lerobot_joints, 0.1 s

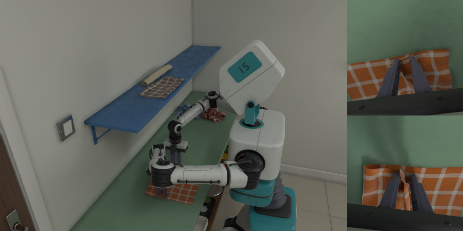R joints 93 30 -106 94 92 -76 -26, 474 -130 15, -1 0 -100, -100 1 1, 23. L joints 96 27 -110 96 94 -73 -24, 464 113 16, 0 0 -100, 100 -1 0, 24. Torso joints 294. Base. Camera -14 1103 999, 33 -83 -44, -93 -35 -4
{"right_j1.pos": 93.2, "right_j2.pos": 30.1, "right_j3.pos": -106.1, "right_j4.pos": 94.0, "right_j5.pos": 92.2, "right_j6.pos": -75.6, "right_j7.pos": -26.2, "right_grip.pos": 18, "left_j1.pos": 96.1, "left_j2.pos": 27.4, "left_j3.pos": -109.8, "left_j4.pos": 95.5, "left_j5.pos": 94.1, "left_j6.pos": -72.9, "left_j7.pos": -24.1, "left_grip.pos": 19, "t1.pos": 294.0, "forward.pos": 0.0, "left.pos": 0.0, "turn_left.pos": 0.0}

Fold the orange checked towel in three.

{"right_j1.pos": 92.8, "right_j2.pos": 29.6, "right_j3.pos": -106.0, "right_j4.pos": 92.5, "right_j5.pos": 92.3, "right_j6.pos": -75.5, "right_j7.pos": -27.2, "right_grip.pos": 21, "left_j1.pos": 95.6, "left_j2.pos": 27.0, "left_j3.pos": -109.8, "left_j4.pos": 94.4, "left_j5.pos": 94.1, "left_j6.pos": -72.8, "left_j7.pos": -24.7, "left_grip.pos": 21, "t1.pos": 293.6, "forward.pos": -0.1, "left.pos": 0.0, "turn_left.pos": 0.0}
